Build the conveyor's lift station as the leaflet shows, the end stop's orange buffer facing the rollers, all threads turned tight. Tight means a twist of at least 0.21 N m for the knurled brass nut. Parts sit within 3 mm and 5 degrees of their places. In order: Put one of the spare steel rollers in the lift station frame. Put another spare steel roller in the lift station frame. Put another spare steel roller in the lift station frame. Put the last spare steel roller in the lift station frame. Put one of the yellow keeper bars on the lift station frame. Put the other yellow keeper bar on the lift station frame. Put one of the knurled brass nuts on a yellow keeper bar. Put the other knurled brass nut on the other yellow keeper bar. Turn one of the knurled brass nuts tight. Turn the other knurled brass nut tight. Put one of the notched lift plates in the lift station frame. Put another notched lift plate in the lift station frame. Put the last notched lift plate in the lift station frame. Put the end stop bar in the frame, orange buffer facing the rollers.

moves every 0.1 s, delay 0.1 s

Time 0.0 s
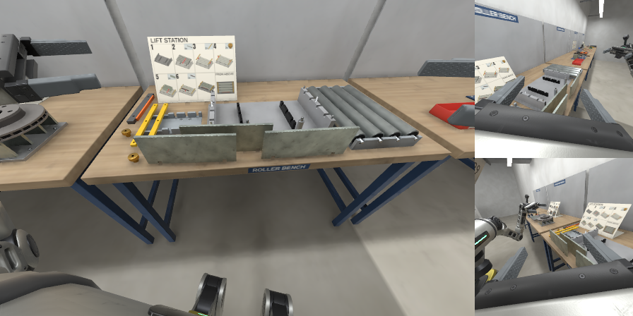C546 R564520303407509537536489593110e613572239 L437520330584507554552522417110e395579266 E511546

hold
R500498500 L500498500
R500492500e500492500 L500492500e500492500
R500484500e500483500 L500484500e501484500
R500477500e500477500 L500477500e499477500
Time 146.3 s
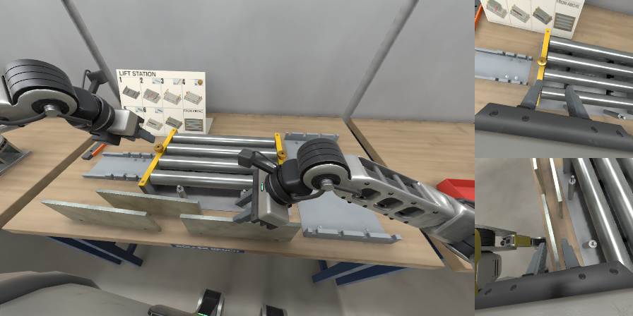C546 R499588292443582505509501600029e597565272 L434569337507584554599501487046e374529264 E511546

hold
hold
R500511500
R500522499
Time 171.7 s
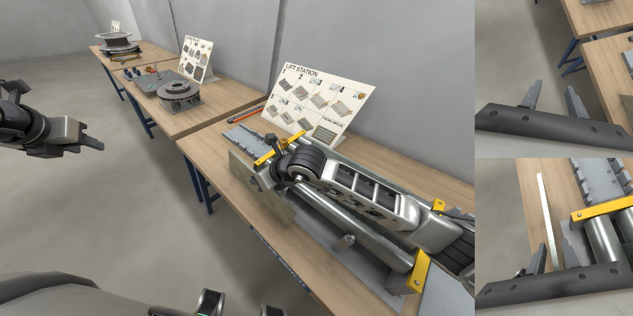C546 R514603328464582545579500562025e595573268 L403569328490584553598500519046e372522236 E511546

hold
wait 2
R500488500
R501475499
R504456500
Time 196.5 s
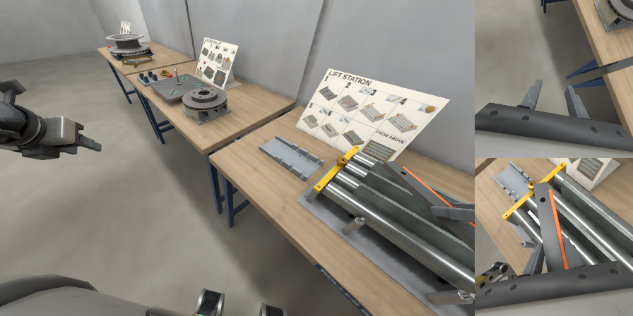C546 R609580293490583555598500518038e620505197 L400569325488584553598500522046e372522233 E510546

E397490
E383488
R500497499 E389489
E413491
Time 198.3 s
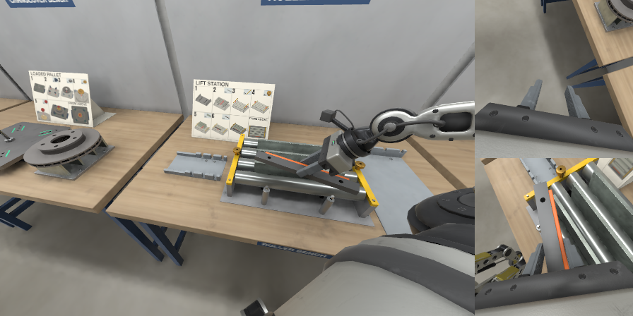C542 R546583330450583525545500589038e617505269 L363571243458584535564500577046e397524153 E472542

R504525495500482501500
R505524499500487501500
R504520500500493500500
R502510499
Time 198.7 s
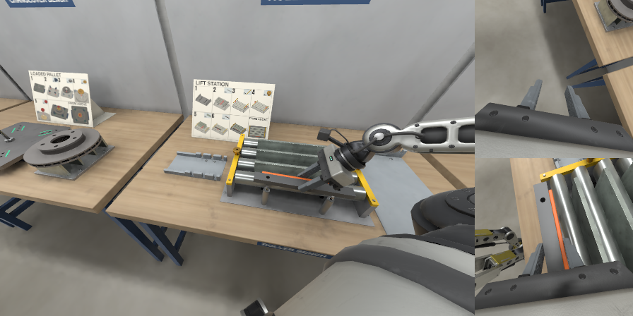C542 R547594327444582512521500598038e618513273 L363571243458584535564500577046e397524153 E472542

R501502499500499500500
hold
hold
hold
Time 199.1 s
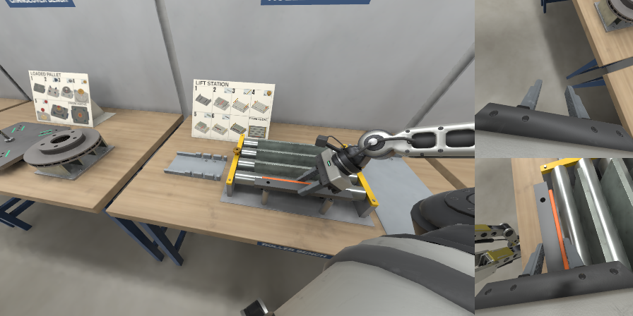C542 R547598327444582510518500598038e618514275 L363571243458584535564500577046e397524153 E472542

hold
R499496499
R499495500
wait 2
R500497499
hold
R500498499
R500501500
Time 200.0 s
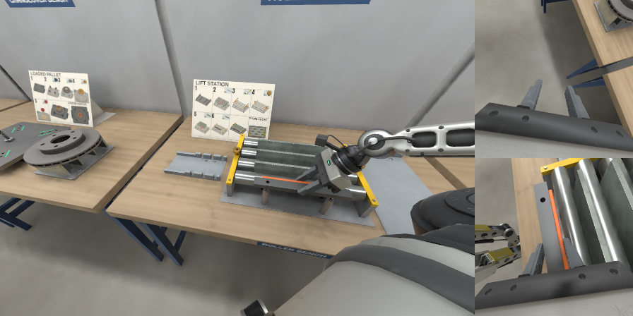C542 R547597327444582510518500598038e618514275 L363571243458584535564500577046e397524153 E472542

R501503500
R501503500
R501503499
R500503499
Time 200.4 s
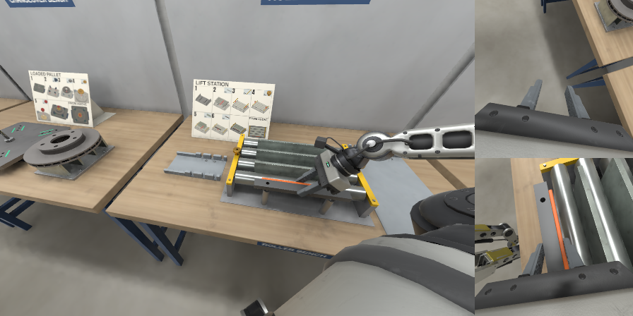C542 R547599327444582510518500598038e618515276 L363571243458584535564500577046e397524153 E472542

R500503499
R500502499
R500502499
R500502499
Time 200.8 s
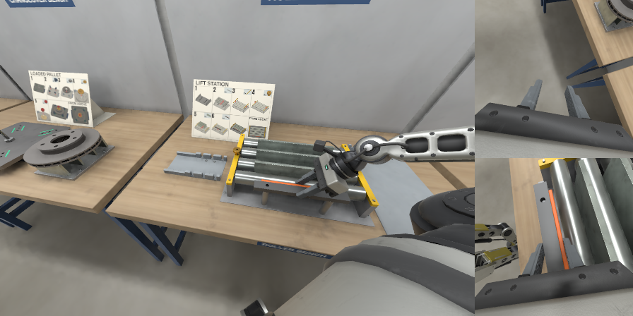C542 R547602327444582510518500598038e618515277 L363571243458584535564500577046e397524153 E472542

R500501499
hold
hold
R499500499500500500510
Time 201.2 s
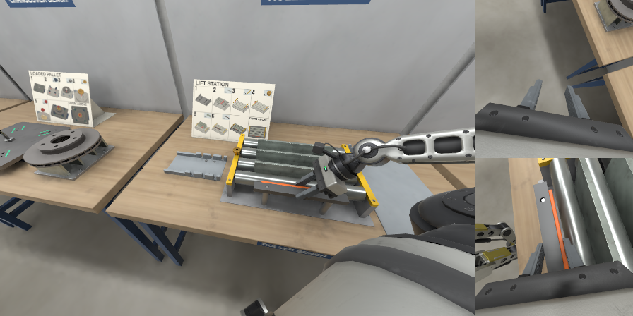C542 R547603327444582510518500598038e618516278 L363571243458584535564500577046e397524153 E472542

R499500499500500500507
hold
hold
hold
hold
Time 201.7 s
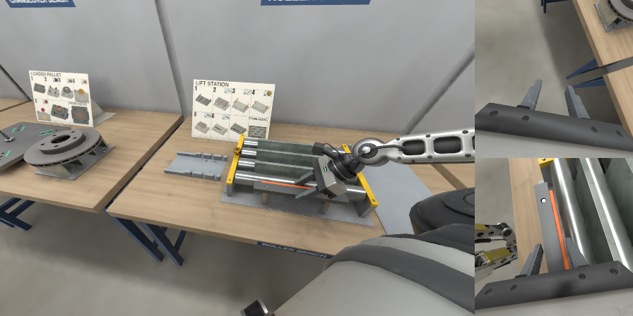C542 R547603327444582510518500598045e618516279 L363571243458584535564500577046e398524153 E472542

hold
hold
R501501501
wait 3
R500490500
